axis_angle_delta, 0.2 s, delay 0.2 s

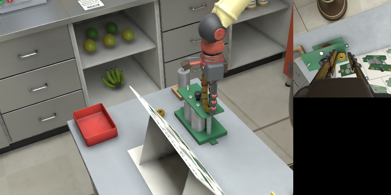R 598 -50 149, 1 -1 -100, 33 95 0, 40. Base. Camera 1193 795 968, -32 -73 -60, -88 46 -9

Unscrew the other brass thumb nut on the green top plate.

position: 0.1 0.0 -0.2; rotation: 0.01 0.00 -1.00 40.5; gripper: 3.8
base: 0.0 0.0 0.0
